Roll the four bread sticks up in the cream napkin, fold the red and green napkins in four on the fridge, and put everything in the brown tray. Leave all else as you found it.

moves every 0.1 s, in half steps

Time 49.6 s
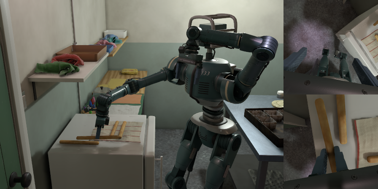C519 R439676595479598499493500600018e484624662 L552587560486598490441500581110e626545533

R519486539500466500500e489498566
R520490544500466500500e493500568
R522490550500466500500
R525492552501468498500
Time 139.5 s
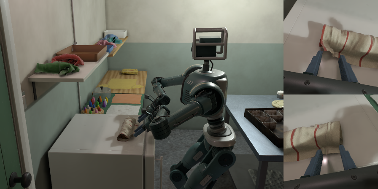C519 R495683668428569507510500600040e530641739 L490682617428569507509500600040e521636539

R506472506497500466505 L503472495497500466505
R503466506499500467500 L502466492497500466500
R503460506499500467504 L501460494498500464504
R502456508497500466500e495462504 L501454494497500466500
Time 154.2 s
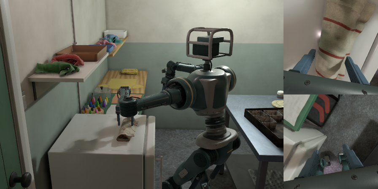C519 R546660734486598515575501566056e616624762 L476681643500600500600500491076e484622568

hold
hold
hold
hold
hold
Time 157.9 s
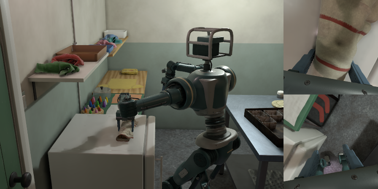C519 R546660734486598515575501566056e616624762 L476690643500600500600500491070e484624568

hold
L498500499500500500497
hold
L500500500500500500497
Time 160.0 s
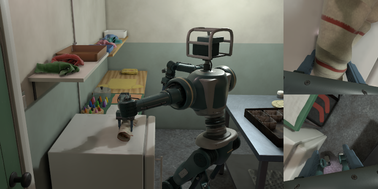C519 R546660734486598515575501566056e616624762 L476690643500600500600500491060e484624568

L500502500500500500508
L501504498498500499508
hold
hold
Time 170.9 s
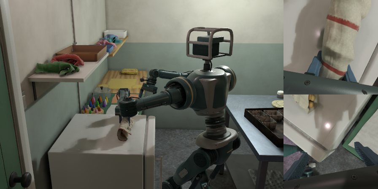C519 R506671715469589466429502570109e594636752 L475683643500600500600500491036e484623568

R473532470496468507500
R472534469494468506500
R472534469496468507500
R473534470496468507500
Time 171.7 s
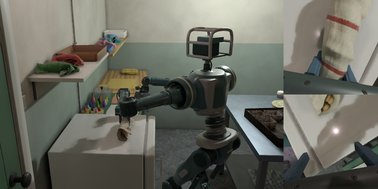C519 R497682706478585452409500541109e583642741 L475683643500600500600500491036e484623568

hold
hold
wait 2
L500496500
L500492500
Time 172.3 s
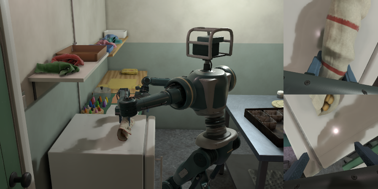C519 R497682706478585452409500541109e583642741 L475683643500600500600500491036e484623568

L500486500
L500484500
L500484500
L500484500
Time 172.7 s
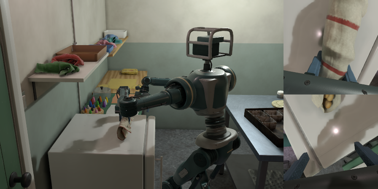C519 R497682706478585452409500541109e583642741 L475680643500600500600500491036e484622568

L500482500
L500482500
L500486500
L500492500
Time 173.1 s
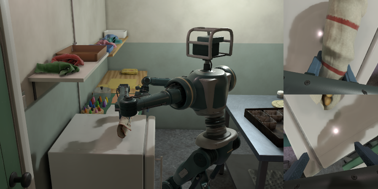C519 R497682706478585452409500541109e583642741 L474677643500600500600500491036e484622568

hold
hold
hold
L500498500
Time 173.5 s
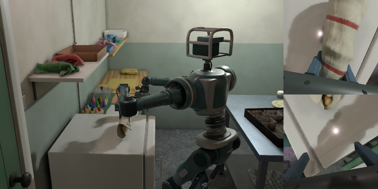C519 R497682706478585452409500541109e583642741 L474676643500600500600500491036e484622568

hold
hold
hold
L504504500
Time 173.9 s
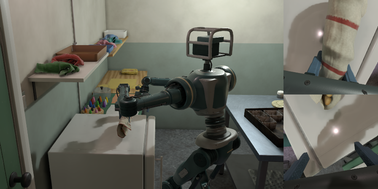C519 R497682706478585452409500541109e583642741 L474676643500600500600500491036e484622568

L510510499
L513516498
L513518498
L512518500
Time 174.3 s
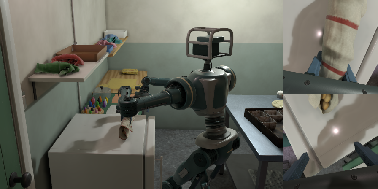C519 R497682706478585452409500541109e583642741 L477680642500600500600500491036e484622567

L510518499
L505516499500500493500
L503512499498500487500
L502512501498500483500
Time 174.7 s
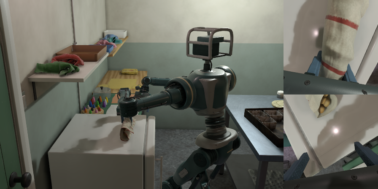C519 R497682706478585452409500541109e583642741 L478683642506600499599494491036e484623568

L500512500498500480500
L496510500498500480500
L493508500499500481500
L495506501499500486500
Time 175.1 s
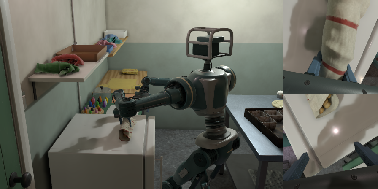C519 R497682706478585452409500541109e583642741 L477685642521598498597479491036e483624570

L495504501499500490500
hold
L498500499501500498500
hold
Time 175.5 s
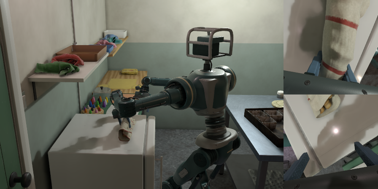C519 R497682706478585452409500541109e583642741 L477685642524597498597475491037e482624571

hold
L500500500500500500495
hold
L500500500500500500495
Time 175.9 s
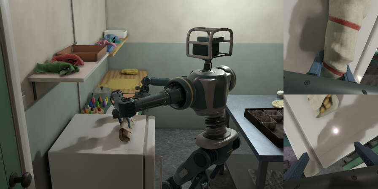C519 R497682706478585452409500541109e583642741 L477685642524597498597475491031e482624571

L500500500500500500495
hold
L500500500500500500495
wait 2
L500500500500500500510
L500500500500500500507
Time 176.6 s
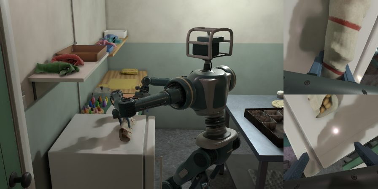C519 R497682706478585452409500541109e583642741 L477685642525597498596475491034e482624571

hold
L500498500
L500498500500500500515
hold
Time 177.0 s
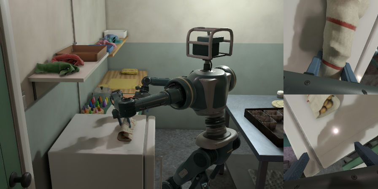C519 R497682706478585452409500541109e583642741 L477685642525597498596475491040e482624571

hold
hold
L500500500500500500515
hold
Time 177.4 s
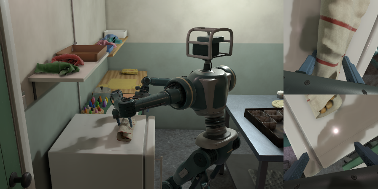C519 R497682706478585452409500541109e583642741 L477685642525597498596475491062e482624571

hold
hold
L500500500500500500515
hold
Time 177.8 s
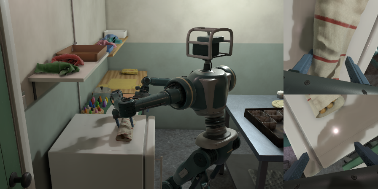C519 R497682706478585452409500541109e583642741 L477685642525597498596475491077e482624571

hold
hold
L500498500500500500515
hold
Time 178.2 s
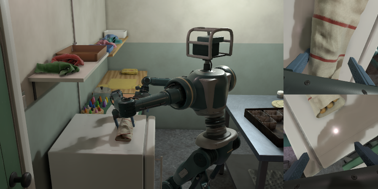C519 R497682706478585452409500541109e583642741 L477685642525597498596475491092e482624571

hold
hold
L500500500499500502506
hold
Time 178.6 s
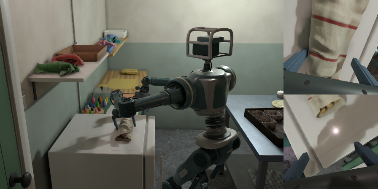C519 R497682706478585452409500541109e583642741 L477685642524597498597476491104e482624571

L500500500500500500500
hold
L500500500
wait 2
R501488505501508498500 L497488501
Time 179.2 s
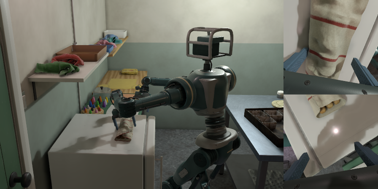C519 R497682706478585452409500541109e583642741 L477685642524597498597476491104e482624571

R505476512503516499500 L495476501
R508464518504524498500 L490464501
R510460522504530498500e521474528 L487456502
R509458524504532498500 L489456503
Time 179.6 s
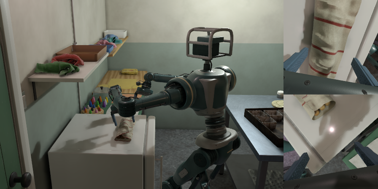C519 R499674710471587460419500558109e586639745 L475676643524597498597476491104e482623571

R511462525505532496500 L492458502
R513466526503534495500 L495464501500496500500
R514474524503534495494 L497472501501490503494
R516476524500532496500 L498476503501484505500
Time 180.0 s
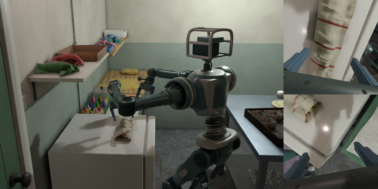C519 R501667715465589470436500577104e591634750 L474669643523597499597477496098e482622571

R517478522500532496491 L498476503501480505495
R516480524501532494500 L499478506503478506496
R516480524500532493495 L499480509502476508494
R517480522499534495500 L498480511502476508500
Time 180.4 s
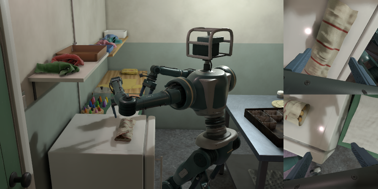C519 R505663720462590479456503590094e594631753 L473665644517598504598482512090e483621570

R519482523500534496495 L497478512501476505496
R521482524501532494500 L499478513501476505500
R521482524500532493496 L503482515502478508496
R522484522499532495500e513478510 L503482515502478508500
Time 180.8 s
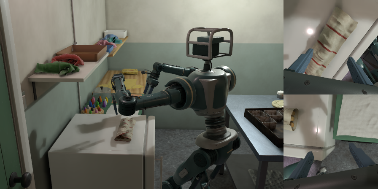C519 R509659725462592488480504598085e598628755 L473660647511599508595487529082e482621570

R522484522499532495495 L502482517503476506496e495494504
R524486523500534493500 L502482520503476506500e493492508
R524486523501534494496 L502484520502478508496e493494512
R525488521500532496500 L502488520500478507500e490498513
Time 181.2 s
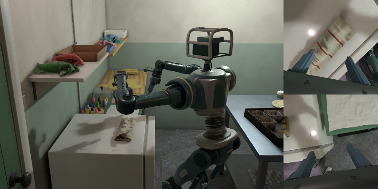C519 R515656730464593498505504600076e601624757 L474657651503599511589492545074e481620572

R526488522500532496495 L504486521500476507495e491498516
R526488522500532493500 L507488523503476506500e492498518
R527490521500532493495 L506488525503478506496e491498520
R527492521500534493500 L505490526502478508500e488498525
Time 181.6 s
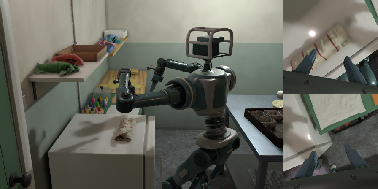C519 R520653734469595506529504596066e604621758 L475654656496599513580495560065e479619576

R529492522500534496496 L508490526502476508496e489498526
R531494523500532496500 L510492527503476506500e488500528
R532496521501532494495 L509494528501476505496e488498532
R533496519500534493500 L511496529500478507500
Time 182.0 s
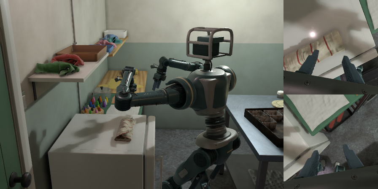C519 R527652739475596514552501585057e606619760 L477652662489599513568498573057e477619582

R531496518499532495500 L512496528502478508500
R526498515500524496500 L510498522501482505500
R517500510500518496500 L507500516501488503500
R509500505 L504500509502494501500
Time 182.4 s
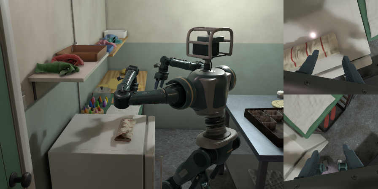C519 R532652742481597517566500575057e609618760 L479652667484598512559500580057e475619589

R503500502500502500497 L501500503502498501497
R500500500500500500497 L500500500500500500497
R498500499500500500500
hold
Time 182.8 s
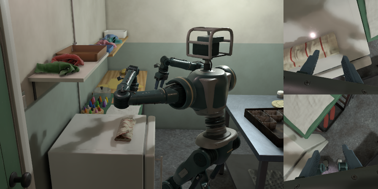C519 R532652742481597517566500575054e609618760 L479652667484598512559500581054e474619589

R500500500
hold
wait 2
B500500506
B500500516
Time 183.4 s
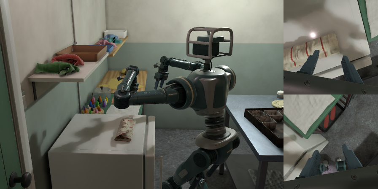C519 R531652741480597517565500576054e608618760 L479652666483598512558500581054e475619588

B500500529
B500500539
B500500549
B500500558
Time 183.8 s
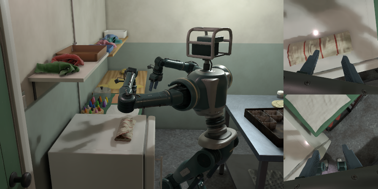C519 R519652732478597514555500584054e595618761 L476652650482598510548500588054e481619575

B500500566
B500500573
B500500576
B500500579
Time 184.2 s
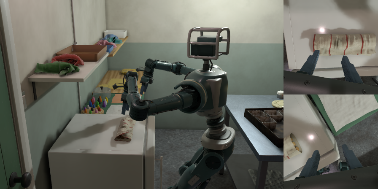C519 R500652712476597509535500593054e569618757 L477652623480598506527500596054e497619551

B500500579
B500500578
B500500574
B500500569
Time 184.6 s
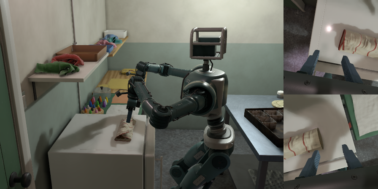C519 R486652687475597504513500599054e542618746 L484652595480598501505500600054e521619530

B500500562
B500500555
B500500546
B500500536
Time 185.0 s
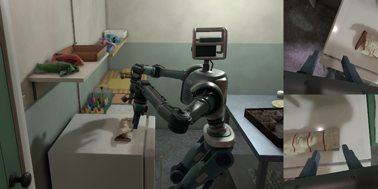C519 R480652669474597500498500600054e525618735 L492652577480598498489500599054e540619518

B500500524
B500500512
hold
hold
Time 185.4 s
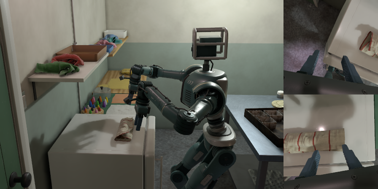C519 R479652665474597499494500600054e521618732 L494652574480598497486500599054e546619515

hold
hold
hold
R502502501503494502500 L500502504497506501500
R506506501505488503500 L500506512494514503500
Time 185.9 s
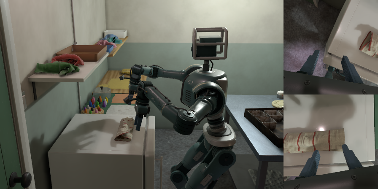C519 R479652665474596499493499600054e521618732 L494652574480598497487501599054e545619515

R510510503510484503500 L501510519490522506500
R512512503513480505497 L500512523489526507497
R511512502512478507500 L499512525487530506500
R511512502512478507500 L500512523487530506496
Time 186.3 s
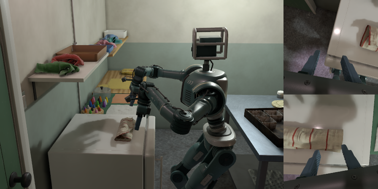C519 R482654665470595503479490597051e521618732 L494654579474596493506509599051e542620518

R512514503513478505500 L499512525487530506500
R512512503513478505497 L499512525487528506500
R512512503513478505500 L500512523487528506500
R511512502513476505500 L500510523489528507500
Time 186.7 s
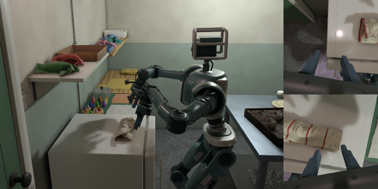C519 R484657666465593507464480591048e522619733 L494657584468594490526519595049e538621520

R511512502513476505500 L501512526489530507500
R511512502512478507500 L499512525487530506496
R512512503512478507500 L499512525487530506500
R512512503513478505496 L499512525487528506494
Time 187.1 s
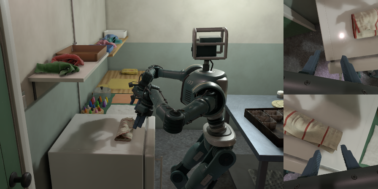C519 R487660666459591509450470581048e522619734 L494659589461591489545530584049e534622523

R511512502513478505500 L501512526487528506500
R511512502513478505494 L501510526487528506497
R512512503513478505500 L499510525487528506500e484496516
R512512500513478505500 L499512525489528507500
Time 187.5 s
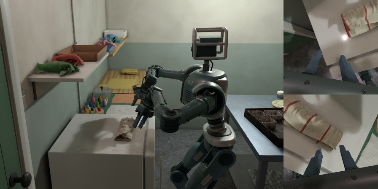C519 R489662667454588510439460568042e523619735 L494662595454588489560540570042e530622527

R512512500513478505500 L501512526489530507500
R512512500512476507500e503492506 L501512526487530506497
R512512503512476507500 L500510528487528506500
R512512503513478505496 L500510528487528506500
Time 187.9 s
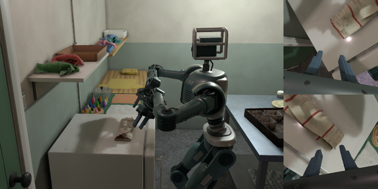C519 R492665667448585510430451552042e523618736 L494664601447585492571549551039e527622530

R512512500511478504500 L499512525487528506500
R512512500513478505500 L499512525487530506500
R512512500513478505500 L500512528487530506500
R512512500513478505497 L500510528489528507496
